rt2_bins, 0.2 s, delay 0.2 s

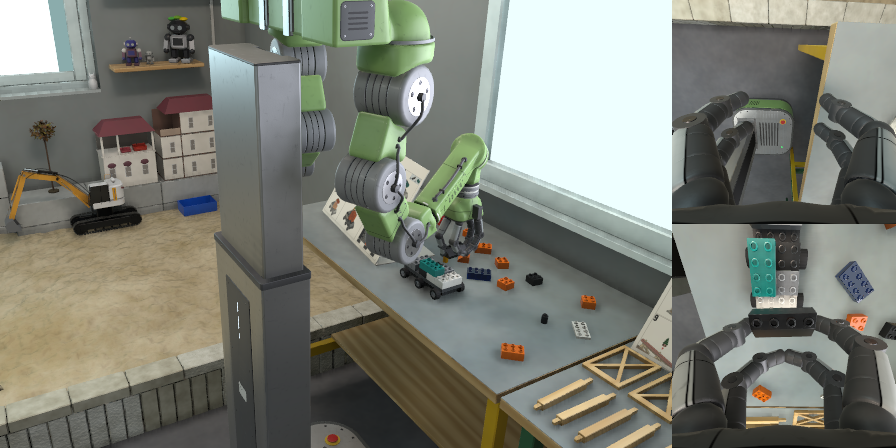R 371 -88 133, 1 0 -100, 100 6 1, 57, tips 18 -37 146, 18 36 146, -18 6 140, -18 -5 139. L 128 555 79, 1 0 -100, 100 2 1, 72, tips 18 44 147, 18 -44 146, -18 -43 147, -18 43 147. Base. Camera -581 -1124 798, 46 79 -40, 87 -49 2

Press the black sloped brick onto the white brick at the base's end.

0 130 128 127 128 129 128 170 128 128 128 128 128 128 128 128 128 128 128 128 130 128 128 128 129 128 110 128 128 128 128 128 128 128 128 128 128 128 128 128 128 128
